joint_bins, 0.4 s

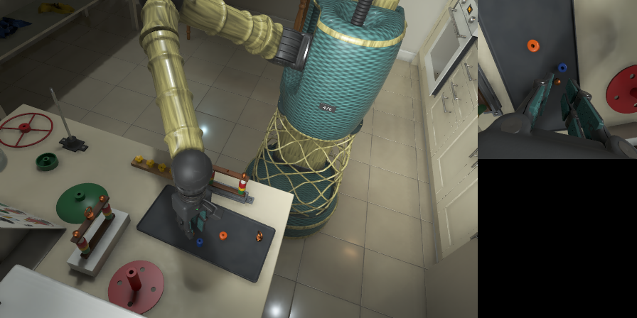R joints 128 39 41 94 119 68 -22, 801 -282 63, 1 0 -100, 86 -52 0, 26. Torso joints 451. Base. Camera 1188 -121 818, -65 -11 -75, -29 95 11

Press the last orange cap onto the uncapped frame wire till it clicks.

125 128 127 128 126 124 129 59 128 128 128 128
